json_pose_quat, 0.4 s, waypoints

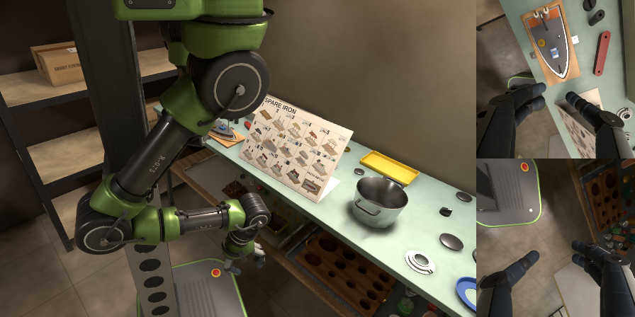R 161 -217 3, 31 1 -95, 95 4 31, 49, tips 0 -34 146, 12 32 147, -12 32 147. L 298 478 199, 0 0 -100, 100 1 0, 30, tips 0 24 145, 12 -23 146, -12 -24 147. Base. Camera -56 -688 775, 27 76 -59, 95 -30 4
{"right": {"position": [0.161, -0.217, 0.003], "rotation": [0.109, 0.684, 0.712, 0.111], "gripper": 0.049, "thumb": [0.000, -0.034, 0.146], "index": [0.012, 0.032, 0.147], "middle": [-0.012, 0.032, 0.147]}, "left": {"position": [0.298, 0.478, 0.199], "rotation": [0.000, -0.702, -0.712, 0.001], "gripper": 0.030, "thumb": [0.000, 0.024, 0.145], "index": [0.012, -0.023, 0.146], "middle": [-0.012, -0.024, 0.147]}, "base": [0.000, 0.000, 0.000]}

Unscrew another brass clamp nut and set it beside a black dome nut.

{"right": {"position": [0.161, -0.217, 0.002], "gripper": 0.050, "index": [0.012, 0.033, 0.147], "middle": [-0.012, 0.033, 0.147]}, "left": {"position": [0.250, 0.560, 0.101], "rotation": [0.000, -0.723, -0.691, 0.000], "index": [0.012, -0.023, 0.147], "middle": [-0.012, -0.023, 0.147]}}
